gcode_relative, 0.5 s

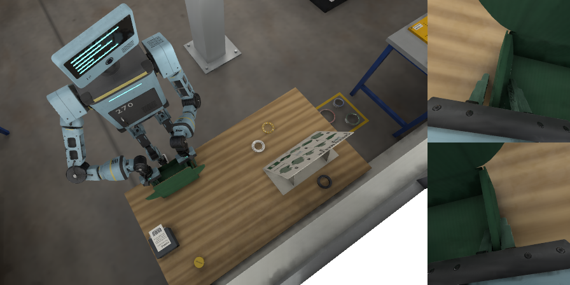R 432 -143 25, 48 -1 -88, -3 -100 0, 9. L 442 89 35, 48 -1 -88, -3 -100 0, 37. Base. Camera 911 66 1435, -35 14 -93, 53 84 -7

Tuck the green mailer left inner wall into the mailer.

T1 G91 G1 X0.0 Y0.0 Z0.0 A0.0 B0.0 C0.0 S0.0
T2 G91 G1 X0.0 Y0.0 Z0.0 A0.0 B-0.1 C-0.4 S0.1
